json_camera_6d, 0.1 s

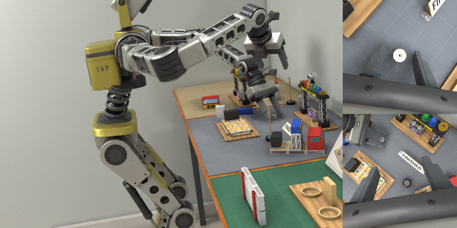R 324 -157 1399, 44 60 67, 82 6 -58, 71. L 380 0 1627, 41 88 -24, -84 26 -47, 44. Base. Camera 542, -14 -95 -29
{"right": {"position": [0.324, -0.157, 1.399], "rotation": [0.381, -0.800, 0.463, 0.816, 0.055, -0.575], "gripper": 0.071}, "left": {"position": [0.380, 0.000, 1.627], "rotation": [0.349, -0.399, -0.848, -0.842, 0.264, -0.471], "gripper": 0.044}, "base": [0.000, 0.000, 0.000]}

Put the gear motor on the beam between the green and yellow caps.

{"right": {"position": [0.324, -0.157, 1.399], "rotation": [0.381, -0.800, 0.463, 0.816, 0.055, -0.576], "gripper": 0.071}, "left": {"position": [0.380, 0.000, 1.627], "rotation": [0.349, -0.399, -0.848, -0.842, 0.263, -0.470], "gripper": 0.019}, "base": [0.000, 0.000, 0.000]}
